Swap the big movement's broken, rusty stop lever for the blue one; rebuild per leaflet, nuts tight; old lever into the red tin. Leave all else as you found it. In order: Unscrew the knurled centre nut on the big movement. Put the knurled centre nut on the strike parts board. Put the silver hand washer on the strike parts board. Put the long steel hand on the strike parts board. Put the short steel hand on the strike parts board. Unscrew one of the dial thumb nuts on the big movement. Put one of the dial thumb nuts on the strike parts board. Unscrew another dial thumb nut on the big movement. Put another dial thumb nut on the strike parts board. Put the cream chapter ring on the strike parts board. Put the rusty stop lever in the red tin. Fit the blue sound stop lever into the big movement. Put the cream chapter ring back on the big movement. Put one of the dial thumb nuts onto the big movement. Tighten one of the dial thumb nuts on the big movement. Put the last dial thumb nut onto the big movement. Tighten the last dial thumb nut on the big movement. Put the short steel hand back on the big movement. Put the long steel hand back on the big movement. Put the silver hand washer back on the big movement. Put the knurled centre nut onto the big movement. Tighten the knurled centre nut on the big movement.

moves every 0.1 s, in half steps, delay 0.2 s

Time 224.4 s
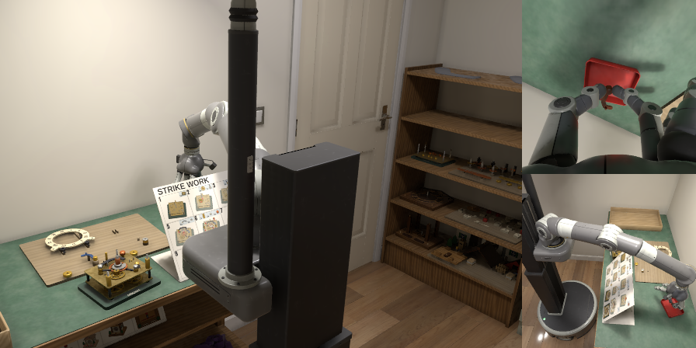C520 R438683700496600509463507407009t500483676i530626655m500515678r470623659e481585608

R500514500
R500528502
R500536502
R500538502
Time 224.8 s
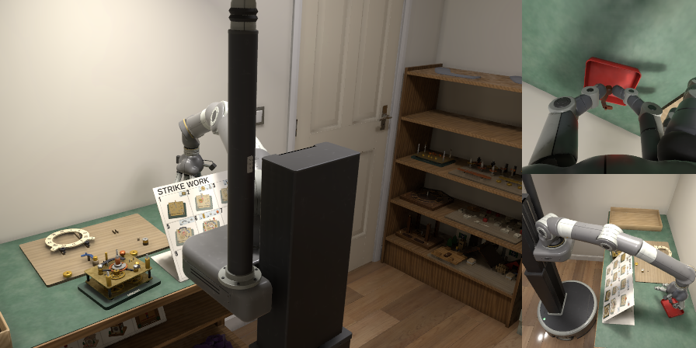C520 R438684700496599510463508407009t500483676i530626655m500515678r470623659e481585608

R500536502
R500534500
R500526500
R500520498
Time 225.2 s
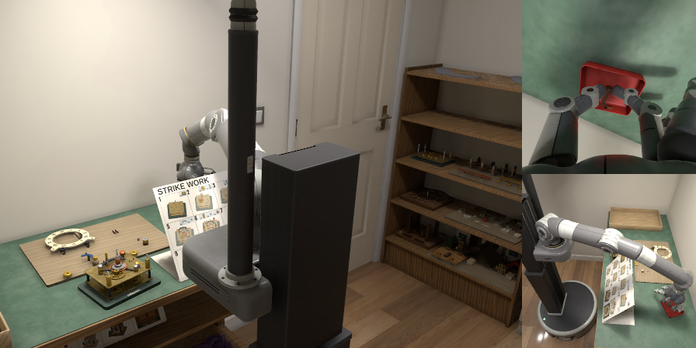C520 R438693700496599510463508407009t500483676i530626655m500515678r470623659e480592609

R500510500
hold
hold
hold
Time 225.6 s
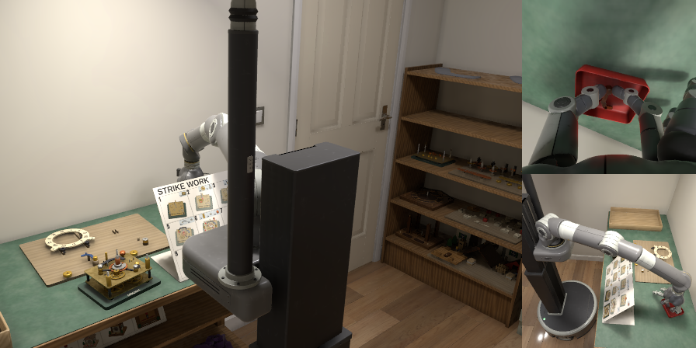C520 R438697700496599510463508407009t500483676i530626655m500515678r470623659e480594610

Rt500504499m500494498r500502498
Rt500499500m500499500r500501500
Rt500498500m500501500
Rt500497500m500503500
Rt500497500m500504500r500501499
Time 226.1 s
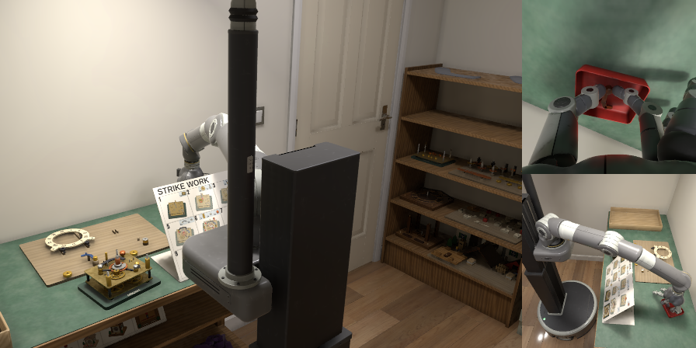C520 R438697700496599510463508407011t500482676i530626655m500516678r470622659e480594610

Rt500495500m500505500r500502498
Ri500499501
Rr500503497
Rr500504496
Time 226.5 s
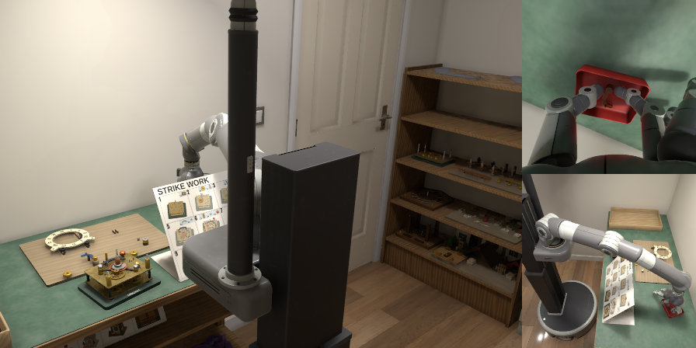C520 R438697700496599510463508407019t500478676i530626655m500520678r470621661e480594610

Ri500499501r500505496
hold
hold
R500486500t500496500m500504500r500501499
R500472500
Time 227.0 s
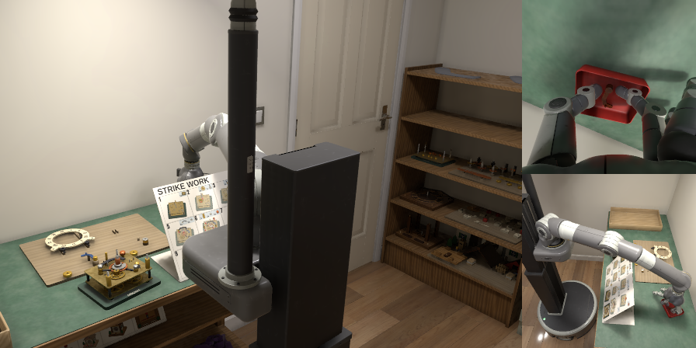C520 R438697700496599510463508407022t500476676i530625657m500522678r470623658e480594610

R500458500
R499452498
R496440493
R490434481
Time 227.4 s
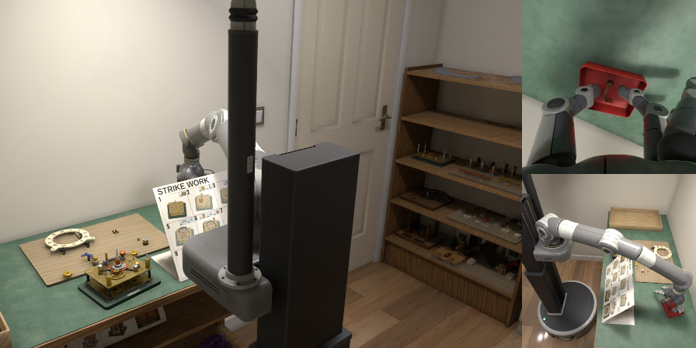C520 R438692701496599510463508407029t500473676i530625657m500525678r470625657e480590609

R475440457500502502500
R460452433497502503500
R451466421497502503500e504426474
R446480414497504503500
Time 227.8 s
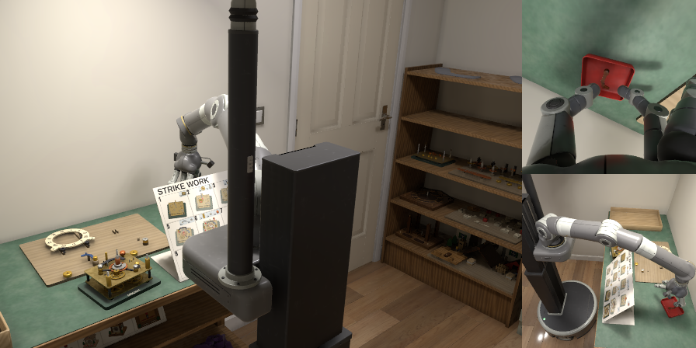C520 R435679696496599510463508408030t500472676i530625657m500525678r470625657e481577606

R447492412495504503500
R447498412495502503500
R447500412497502503500
R447498412497504503500
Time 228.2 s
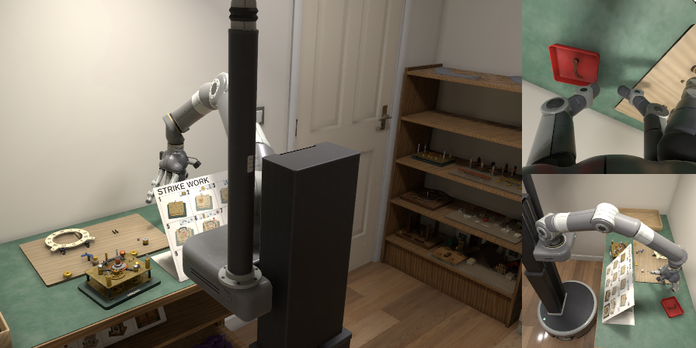C520 R423674677493599509460505408030t500472676i530625657m500526678r470625657e481561600

R447498412497504503500
R447500412497502503500
R447500410495502503500
R449500410497504503500
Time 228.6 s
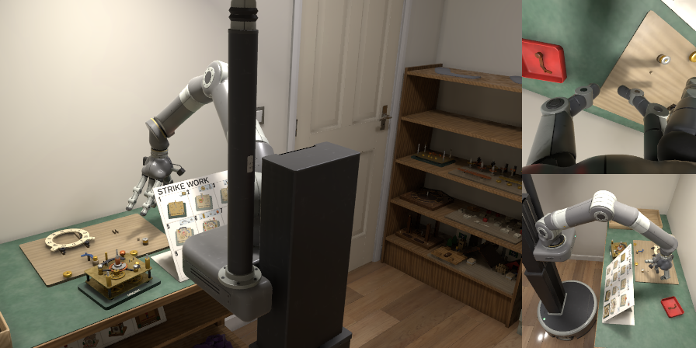C520 R411673658491599508458503409030t500472676i530625657m500526678r470625657e477552593

R449500410497504503500
R449500410497502503500
R451500411497502503500
R453498409497504505500
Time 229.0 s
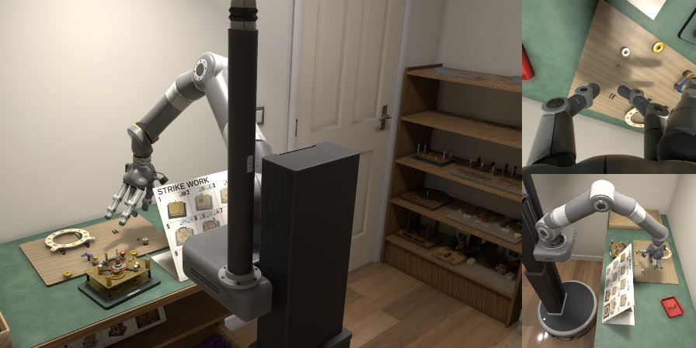C520 R399673637489599506455501411030t500472676i530625657m500526678r470625657e471546586

R454500407497504505500
R453500409497504503500
R453504409497504503500
R455510410497502505500
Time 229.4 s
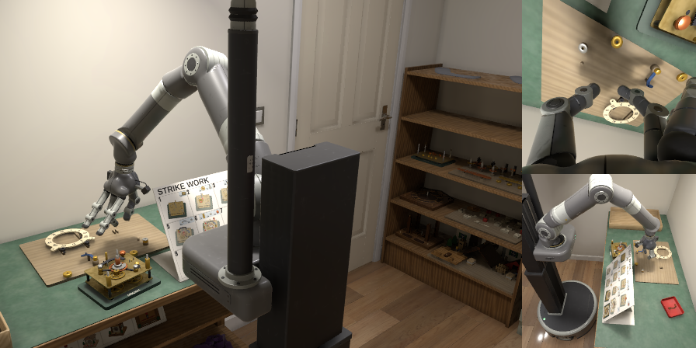C520 R388673617485599505453498412030t500472676i530625657m500526678r470625657e466542579

R459522419497502505500
R466534433
R477546456500502502500
R489546477
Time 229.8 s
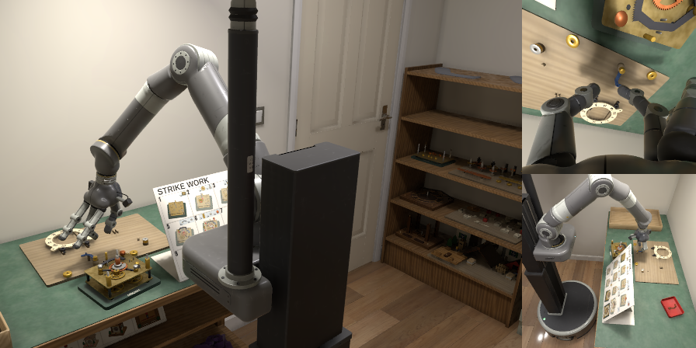C520 R378676598482598504451494413030t500472676i530625657m500526678r470625657e459540572

R497528493
R500508500
hold
hold
